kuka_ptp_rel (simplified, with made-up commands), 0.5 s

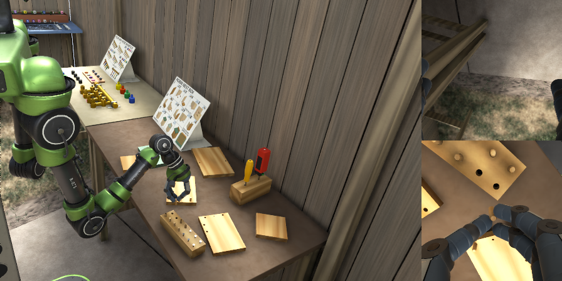R joints -10 6 123 -31 -100 -141, 495 -209 950, 0 -1 -100, -74 68 0, 0, tips 0 -8 146, 12 11 147, -12 7 147. L joints 49 -12 107 -27 -107 -44, 255 488 743, 20 21 -96, -97 -7 -22, 126, tips 0 75 145, 12 -74 147, -12 -74 147. Torso joints 618. Base. Camera -60 -1081 1781, 54 69 -48, 82 -57 11

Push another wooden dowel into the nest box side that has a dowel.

R: PTP_REL {A1 -6.94, A2 3.30, A3 -9.48, A4 -3.32, A5 1.05, A6 9.66}
R: GRIP(0.0)
L: PTP_REL {A1 0.03, A2 -0.08, A3 0.12, A4 0.00, A5 0.01, A6 -0.03}
